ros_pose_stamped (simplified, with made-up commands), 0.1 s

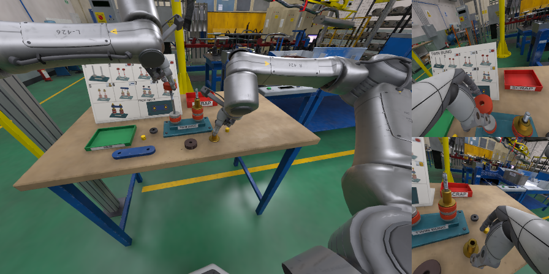R 544 -210 64, 27 26 -93, 70 -72 0, 38, tips 12 13 134, 16 88 135, 7 47 80, -11 44 71. L 681 -57 205, 14 -34 -93, -93 -37 0, 27, tips 13 -19 134, 16 -77 135, 7 -48 67, -11 -47 60. Base. Camera 137 -27 371, 74 -24 -63, -30 -95 0
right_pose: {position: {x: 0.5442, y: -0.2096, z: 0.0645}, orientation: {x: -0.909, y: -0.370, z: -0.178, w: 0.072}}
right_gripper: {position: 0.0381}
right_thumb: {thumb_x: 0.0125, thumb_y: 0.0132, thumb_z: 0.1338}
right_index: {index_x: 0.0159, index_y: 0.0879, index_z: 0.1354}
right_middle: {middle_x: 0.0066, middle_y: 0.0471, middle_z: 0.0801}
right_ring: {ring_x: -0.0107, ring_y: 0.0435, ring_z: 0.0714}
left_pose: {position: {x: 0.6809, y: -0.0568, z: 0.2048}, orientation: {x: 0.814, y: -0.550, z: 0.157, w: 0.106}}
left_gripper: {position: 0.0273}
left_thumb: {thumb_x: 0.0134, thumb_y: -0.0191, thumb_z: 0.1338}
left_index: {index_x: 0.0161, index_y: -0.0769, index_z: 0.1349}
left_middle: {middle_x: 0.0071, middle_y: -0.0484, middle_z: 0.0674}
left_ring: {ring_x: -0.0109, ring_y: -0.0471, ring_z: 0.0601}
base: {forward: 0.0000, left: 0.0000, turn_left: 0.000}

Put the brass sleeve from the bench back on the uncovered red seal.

right_pose: {position: {x: 0.5446, y: -0.2093, z: 0.0644}, orientation: {x: -0.909, y: -0.369, z: -0.178, w: 0.072}}
right_gripper: {position: 0.0379}
right_thumb: {thumb_x: 0.0127, thumb_y: 0.0127, thumb_z: 0.1338}
right_index: {index_x: 0.0159, index_y: 0.0869, index_z: 0.1354}
right_middle: {middle_x: 0.0066, middle_y: 0.0471, middle_z: 0.0802}
right_ring: {ring_x: -0.0107, ring_y: 0.0432, ring_z: 0.0707}
left_pose: {position: {x: 0.6807, y: -0.0564, z: 0.2049}, orientation: {x: 0.814, y: -0.549, z: 0.157, w: 0.106}}
left_gripper: {position: 0.0124}
left_thumb: {thumb_x: 0.0124, thumb_y: -0.0391, thumb_z: 0.1298}
left_index: {index_x: 0.0186, index_y: -0.0578, index_z: 0.1300}
left_middle: {middle_x: 0.0071, middle_y: -0.0484, middle_z: 0.0673}
left_ring: {ring_x: -0.0109, ring_y: -0.0472, ring_z: 0.0602}
base: {forward: 0.0000, left: 0.0001, turn_left: 0.000}
